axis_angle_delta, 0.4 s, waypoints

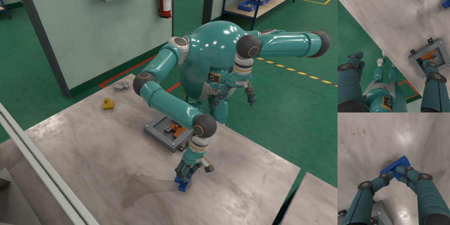R 625 -287 68, 9 -18 -98, 44 -87 21, 4, tips 0 -6 144, 12 12 146, -12 17 146. L 433 -75 220, 0 0 -100, 0 -100 0, 126, tips 0 75 145, 12 -74 147, -12 -74 147. Base. Camera 1020 -411 763, -72 10 -68, 15 99 -1

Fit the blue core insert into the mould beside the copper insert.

right position: -5.9 -0.9 2.8; rotation: 0.00 0.03 -1.00 26.8; gripper: 0.0; thumb: 0.0 1.5 -0.7; index: 0.0 -1.1 -0.4; middle: 0.0 -1.5 -0.5
left position: 0.0 0.0 0.0
base: 0.0 0.0 0.0
